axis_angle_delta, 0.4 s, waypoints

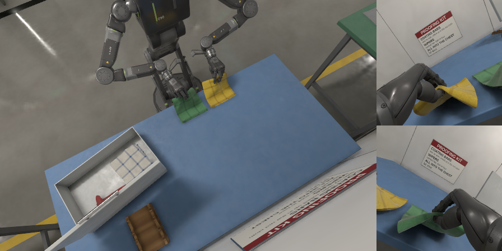R 434 -109 941, 54 17 -82, 83 1 55, 0, tips 15 33 124, 25 46 124, 7 47 126, -10 43 56, -22 42 51. L 432 98 942, 55 -17 -82, -83 -1 -55, 0, tips 15 -36 124, 26 -47 125, 3 -48 125, -10 -43 56, -22 -42 51. Base. Camera 1015 -341 2019, -36 13 -92, 49 87 -6

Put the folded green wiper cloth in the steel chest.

right position: 7.9 -0.7 13.7; rotation: -0.05 0.97 0.23 25.1; thumb: 0.2 2.4 -0.8; index: -0.6 -1.0 -0.5; middle: -0.2 -1.2 -0.7; ring: 0.0 0.0 0.0; little: 0.0 0.0 0.0
left position: 5.6 -0.9 13.8; rotation: -0.06 0.97 0.24 25.0; gripper: 0.0; thumb: 0.3 -2.3 -0.9; index: -0.6 1.0 -0.5; middle: 0.2 1.0 -0.6; ring: 0.0 0.0 0.0; little: 0.0 0.0 0.0
